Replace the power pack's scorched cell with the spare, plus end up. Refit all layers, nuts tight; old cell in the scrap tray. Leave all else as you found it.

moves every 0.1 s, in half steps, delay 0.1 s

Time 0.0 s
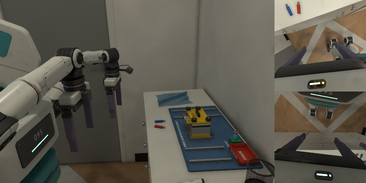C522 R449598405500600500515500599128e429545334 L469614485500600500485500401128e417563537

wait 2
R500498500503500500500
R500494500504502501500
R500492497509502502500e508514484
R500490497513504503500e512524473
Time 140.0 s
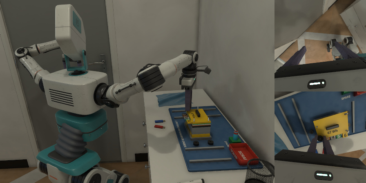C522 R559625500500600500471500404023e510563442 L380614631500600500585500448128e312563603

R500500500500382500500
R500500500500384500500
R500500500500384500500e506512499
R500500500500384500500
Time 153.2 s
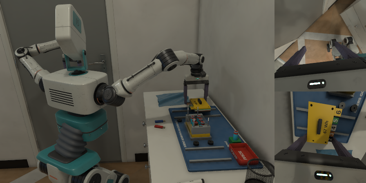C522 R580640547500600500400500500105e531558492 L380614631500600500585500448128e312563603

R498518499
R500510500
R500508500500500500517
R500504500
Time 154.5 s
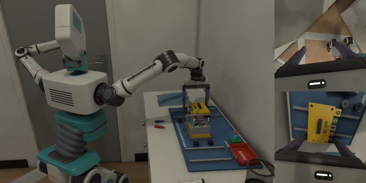C522 R580644547500600500400500500122e532559492 L380614631500600500585500448128e312563603

R498452499500494500500
R500434497500458500500
R499416494500420500500e495494488
R497416482500398500500e496500476
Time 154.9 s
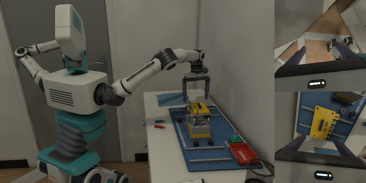C522 R580631547500600500403500477122e530556491 L380614631500600500585500448128e312563603

R492426465500390500460e496500463
R487444443498388499460e496506442
R484464425498386499460e497520425
R482484408499388502460e498540408
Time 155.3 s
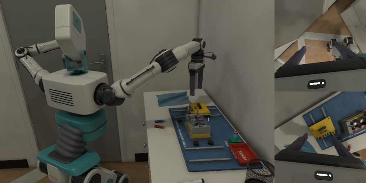C522 R578616537501600500452501412099e529556482 L380614631500600500585500448128e312563603

R480498398499390502460
R479504400499398502460
R478504407497406500460
R481504419497420500460
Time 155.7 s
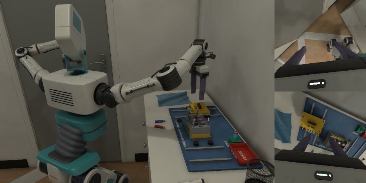C522 R574615515500600501531501405072e529569461 L380614631500600500585500448128e312563603

R485504436497434500460e495558462
R489504444497444500500e479514465
R487502443497446500500e463480460
R485500430497434500500e447464451
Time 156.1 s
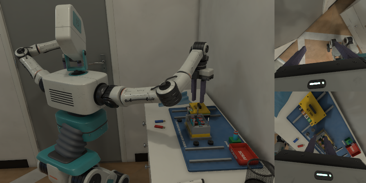C522 R571616501501600501573500432023e527581451 L380615631500600500585500448128e312563603

R480502414499414502500e439476445
R480502411499412502500e437480448
R484504425499426502500e441470462
R490502453499450502500e457468480
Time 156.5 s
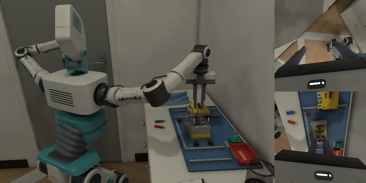C522 R567616483500600500599500486021e514575439 L380614631500600500585500448128e312563603

R495500481e481482495
hold
hold
R500500500500500500500
hold
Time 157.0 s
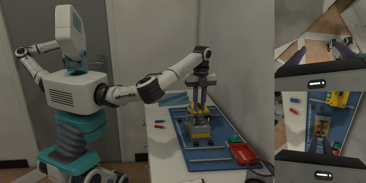C522 R566617479500600500600500501021e509571436 L380614631500600500585500448128e312563603

hold
R494512498e487490494
R488526493e474480491
R485536490
R488540493
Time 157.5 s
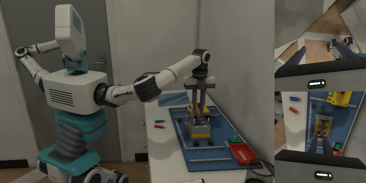C522 R564620478500600500600500501021e506569435 L380614631500600500585500448128e312563603

R494538495
R497532497
R498526499
R500522500
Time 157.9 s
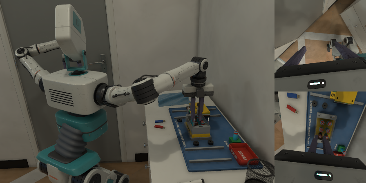C522 R563628477500600500600500501021e503570433 L380614631500600500585500448128e312563603

R500520500
R500520500
R500518500
R500516500
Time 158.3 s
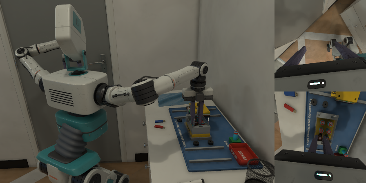C522 R563633477500600500600500501021e503571432 L380614631500600500585500448128e312563603

R500510500
hold
hold
R500500500500500500492
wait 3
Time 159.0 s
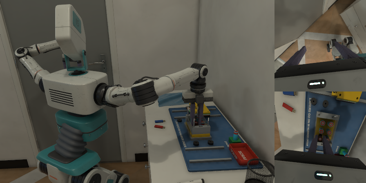C522 R563635477500600500600500501021e503572432 L380614631500600500585500448128e312563603

hold
hold
R500500500500500500495
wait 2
R500488500
R500478500
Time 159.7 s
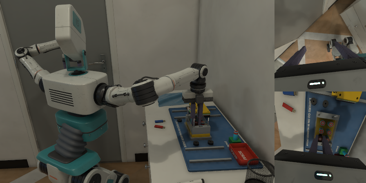C522 R563635477500600500600500501017e503572432 L380614631500600500585500448128e312563603

R500472500
R500470500
R500466500
R500460500
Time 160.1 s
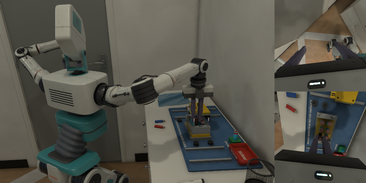C522 R563628477500600500600500501017e503570433 L380614631500600500585500448128e312563603

R500448500
R501436498e496462517
R506424492497500500500e495452525
R512420482494500498500e496448530
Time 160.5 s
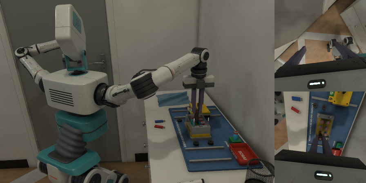C522 R563615477500600500600500501017e503566435 L380614631500600500585500448128e312563603

R533444460488500495500e497454532
R549474437481500495500e508470528
R559502424477498494500
R560520420475498493500
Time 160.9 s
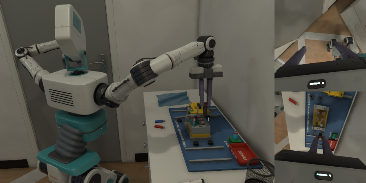C522 R572605466503599489600498501017e503557442 L380614631500600500585500448128e312563603

R559534422475500493500
R558544423475500493500
R559552424475498493500
R558554426474498491500
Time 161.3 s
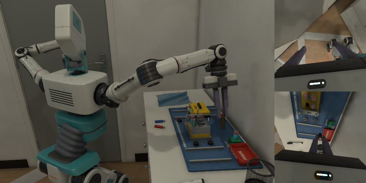C522 R585613449507596471600493503017e508558444 L380614631500600500585500448128e312563603

R557552428474498491500
R554548431475496493500
R544540443481496495500
R532530461485498496500
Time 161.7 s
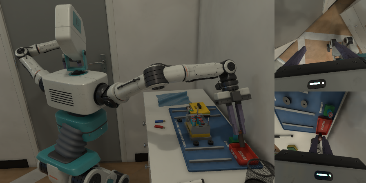C522 R597624434512588455599489507017e514562447 L380614631500600500585500448128e312563603

R516516480
hold
hold
hold
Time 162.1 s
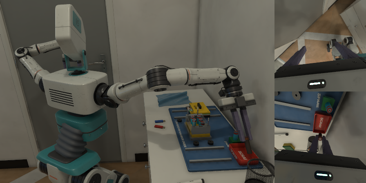C522 R600627430514586451599488508017e517564448 L380614631500600500585500448128e312563603

R500514500500500500508
R499530502
R499538502500498500500
R500536500
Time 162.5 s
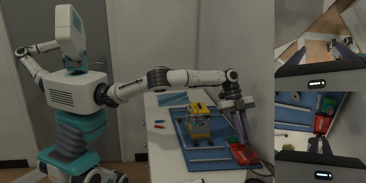C522 R600631430514586450599488508017e517565447 L380614631500600500585500448128e312563603

R500528500
R500520503
R498516512
R498514522
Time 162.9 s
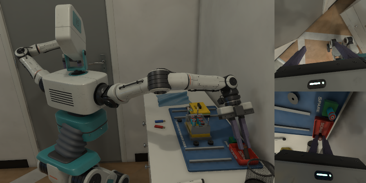C522 R600637430515586450599488508017e518567447 L380614631500600500585500448128e312563603

R500518526
R501522524502500501508
R501524521
R500526518
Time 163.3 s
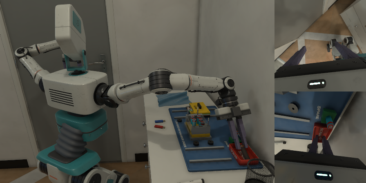C522 R600641435515586450599488509018e519568448 L380614631500600500585500448128e312563603

R501526514
R502522510500500500510
R501512506
hold
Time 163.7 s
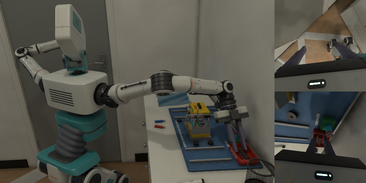C522 R600646438514586450599488509028e521570449 L380614631500600500585500448128e312563603

hold
R500500500
hold
hold
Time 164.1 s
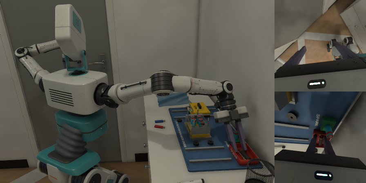C522 R600646438515586450599488509028e521570449 L380614631500600500585500448128e312563603

R500486500
R500472500
R500460500
R502456501502494501500
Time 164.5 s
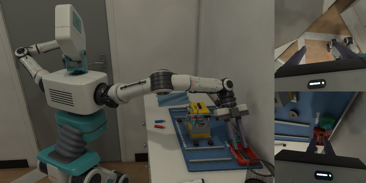C522 R600642439515586451599488509028e520569449 L380614631500600500585500448128e312563603

R505448507511458506500e462484471
R507446516521418512500
R507454526522402518500
R507466539517400524506
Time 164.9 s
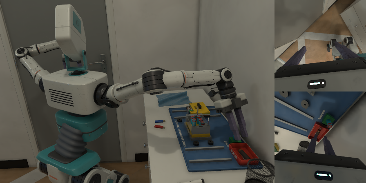C522 R601630441526591468588491547028e513565443 L380614631500600500585500448128e312563603

R508480553511398527500
R506492559507400526500
R504498552502416523500
R503502541499438517500
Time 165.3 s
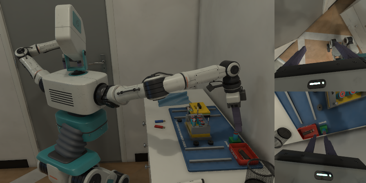C522 R602626453521598495533498595034e514571441 L380614631500600500585500448128e312563603

R502502523498466509500
hold
hold
R500500500500500500500
hold
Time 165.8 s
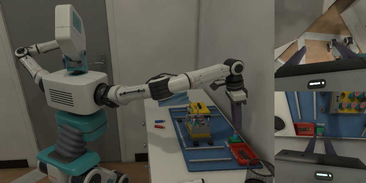C522 R602626457516599498511500599034e519573445 L380614631500600500585500448128e312563603

R500502500
R500512500
R500522500
R500526500
R498528499
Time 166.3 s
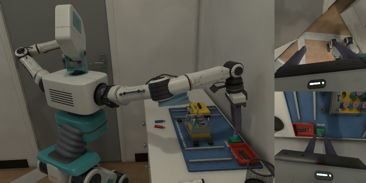C522 R602630457516599498511500599034e519574444 L380614631500600500585500448128e312563603

R498526499
R500520500
R500518500
R500518500
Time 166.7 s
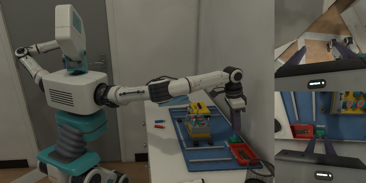C522 R602635457516599498511500599034e518575443 L380614631500600500585500448128e312563603

hold
R500504500
R500500500500500500479
hold
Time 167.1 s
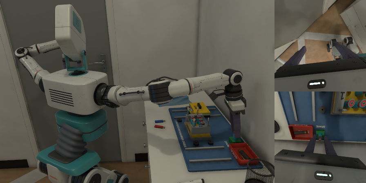C522 R602637457516599498511500599034e518576443 L380614631500600500585500448128e312563603

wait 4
R500502500500500500495
hold
hold
R500488500
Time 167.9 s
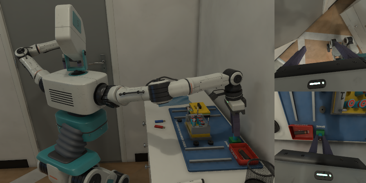C522 R602637457516599498511500599017e518576443 L380614631500600500585500448128e312563603

R500474500
R500466500
R500466500500502500500
R501458498500514500500e508496509
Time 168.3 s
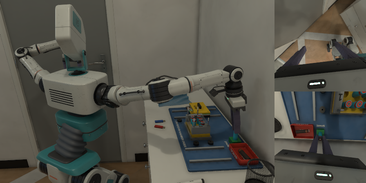C522 R602632457516599498511500599017e519575443 L380614631500600500585500448128e312563603

R498444499500526500500
R494426501500540500500
R489414504500552500500
R469422516500560500500
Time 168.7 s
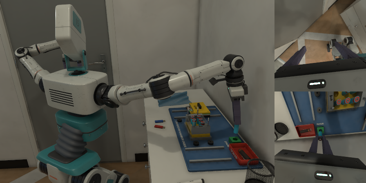C522 R602620456515599495530500595017e520571447 L380614631500600500585500448128e312563603

R446436528500564500500
R428458537500562500500
R418482544502556501500e450460482
R415498547502552501500e445456486
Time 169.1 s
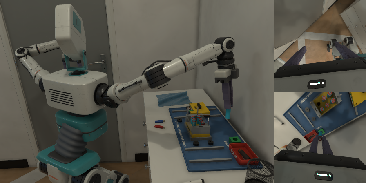C522 R591605462512599488571500571017e515561448 L380614631500600500585500448128e312563603

R412502547502552501500e449462489
R416504545502550501500e458474491
R426510540503548503500e469488490
R443532531503548503500e482496490
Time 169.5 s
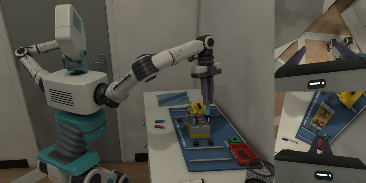C522 R572605472507599484592500538017e504553445 L380615631500600500585500448128e312563603

R462550521502548501500
R481550510502536501500
R495536503502522501500
R499518502
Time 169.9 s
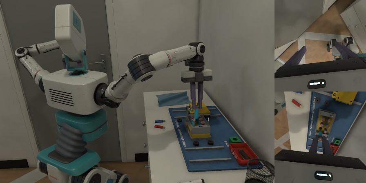C522 R563614477501599484600500506017e501552444 L380614631500600500585500448128e312563603

R500506500501502498500
hold
hold
hold
